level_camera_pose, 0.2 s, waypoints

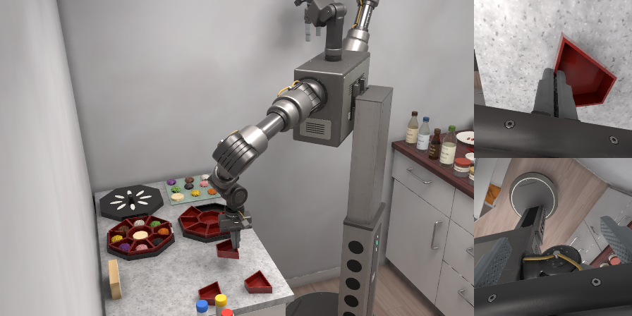R 314 398 2085, 0 100 1, 48 0 88, 110. L -38 995 1425, 0 100 1, -98 0 -19, 2. Base. Camera 1936, -1 42 91, 100 3 0
R578599771500600501548500588110 L491749606500600501402500481002 B500500500

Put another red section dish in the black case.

R578599772500600500548500588110 L491748622500600501400500503000
